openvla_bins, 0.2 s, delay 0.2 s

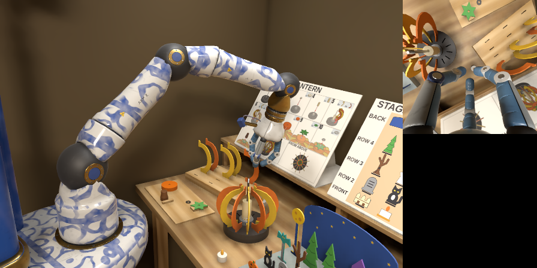R 175 84 1096, -25 87 42, 45 -28 85, 17, tips 0 -17 147, 14 8 147, -14 8 147. Base. Camera 616, 1 -95 -33

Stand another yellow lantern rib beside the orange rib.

113 116 168 132 148 139 31 128 128 128 128 128 128 128 128 128 128 128 128
